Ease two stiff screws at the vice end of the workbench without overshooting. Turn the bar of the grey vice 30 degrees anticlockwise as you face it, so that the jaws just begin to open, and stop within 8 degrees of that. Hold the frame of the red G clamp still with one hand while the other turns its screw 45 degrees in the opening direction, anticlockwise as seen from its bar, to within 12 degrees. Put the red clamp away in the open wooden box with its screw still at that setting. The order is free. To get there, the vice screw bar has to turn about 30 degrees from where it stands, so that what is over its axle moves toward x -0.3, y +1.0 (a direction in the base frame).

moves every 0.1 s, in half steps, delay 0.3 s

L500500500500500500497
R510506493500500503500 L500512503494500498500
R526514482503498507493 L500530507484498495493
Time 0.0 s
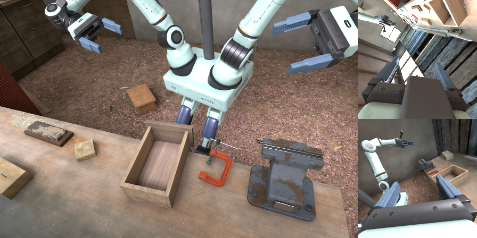C545 R439563409585522452448520417094e438533490 L549553352402517493514543411094e578529424

R550528462504496515500 L498552513470496493500
R573544444508496523495 L498568516460496491496
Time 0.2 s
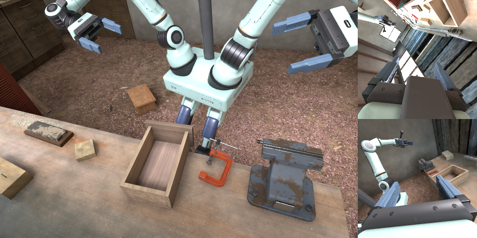C545 R439564408585522452447520417094e438533490 L549554352402517493514542411091e578529424

R589554431509494529500 L499578519454496489500
R599562424512494531496 L499582519452494488496
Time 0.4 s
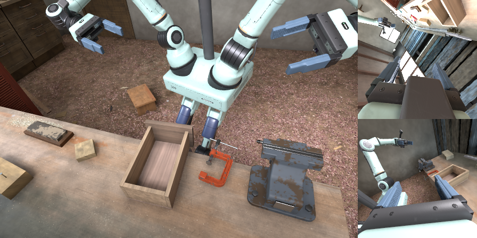C545 R442565406584525453448520417087e439532490 L549557353402518491515536408087e579529426

R602562421511494533500 L498584520452494488500
R603562419511494533495 L498584520452494485496
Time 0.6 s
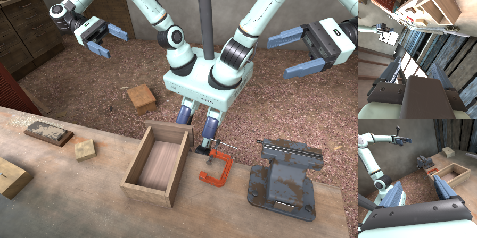C545 R449569401583532454448518417082e439532489 L549563355403520488517524405083e581530429

R602562421510494534500 L498582520452494485500
R602562421510494534495 L499582519452494485496
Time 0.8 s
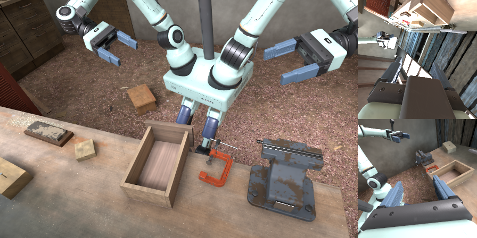C545 R457574395581541457448516416078e440532486 L548570356404521483520511403079e583530432

R602562421510494534500 L498582520452496488500
R603560419511494533495 L498582520452496488496
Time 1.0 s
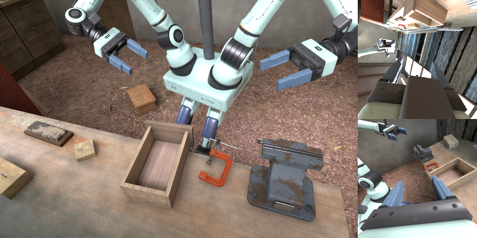C545 R465579389578549460448514416073e440533482 L548576358405522478521497402075e584530435

R603560419511494533500 L498582520452496488500
R600560419511494533495 L499580519452494488496e536520511
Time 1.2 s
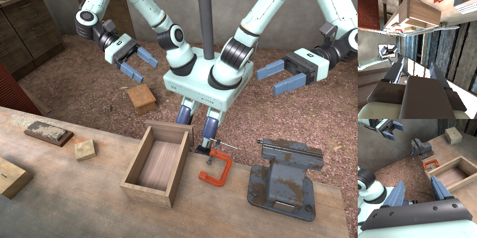C545 R473584382573557463449511415068e440534476 L548583359406523474523483404071e586531436

R600560419511494533500 L499580519451494486500
R599562421510496534496 L500580520451494486496
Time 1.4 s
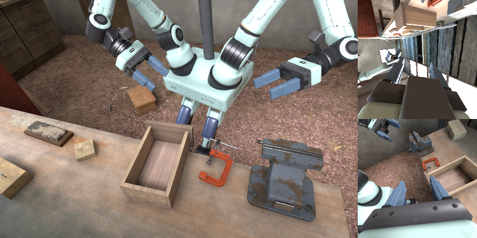C545 R482589376568565467449509414063e442535469 L548589361407522470523470407067e588532437

R599566424510494534500 L499580522452494485500
R596574426510494534495 L499580522453496486496
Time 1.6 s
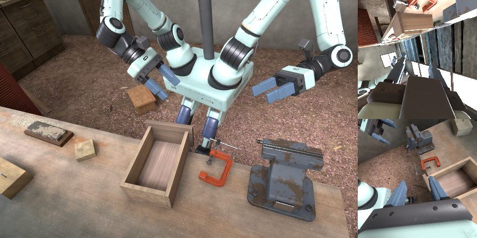C545 R489594370563572470450507414058e445537460 L548596362408520465523457413063e591534438

R589586431511494533500 L498578520453496486500
R583596439511494533495 L498580520452496488495
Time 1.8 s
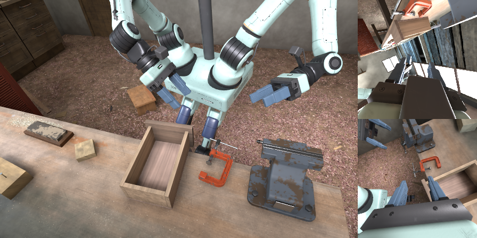C545 R498599363556578473451505413054e451540452 L548602364410519461523445420059e595537438

R575608448511494533500 L498580520451494486500
R563618457509494531500 L498580520451494486496
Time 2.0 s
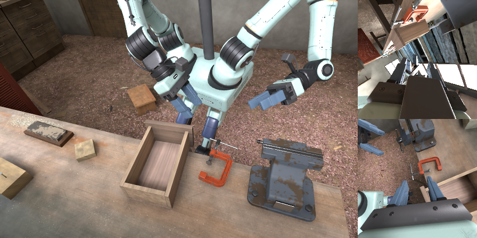C545 R503604359551582476452504412049e455542447 L547607365411517458522437426055e598539439

R551612468507496527500 L494580518452494485500
R536596477504498518500 L491578513453494486496
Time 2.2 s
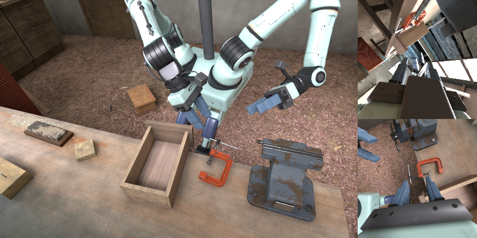C545 R512614353542589480454502411044e467548436 L547615367412514454521424438050e609549441

R522566486502498511500 L487578508453496486500
R510536493499498504497 L482578502453496486496
